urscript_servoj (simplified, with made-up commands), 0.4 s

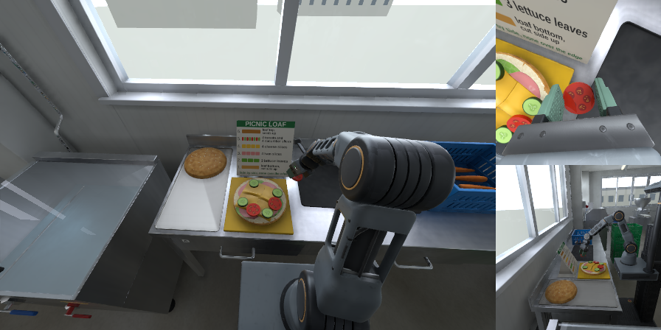R joints 8 17 115 28 31 -62, 523 -22 99, 35 20 -91, 51 -86 1, 51. Torso joints 519. Base. Camera 20 170 648, 70 3 -72, 4 -100 0
servoj([0.1472, 0.3013, 2.0096, 0.4929, 0.5466, -1.0752])
rq_move(115)
set_torso([0.519])
set_base([0.000, 0.000, 0.0000])

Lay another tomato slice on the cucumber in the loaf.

servoj([-0.0936, 0.2282, 2.1206, 0.5170, 0.4953, -1.0589])
rq_move(118)
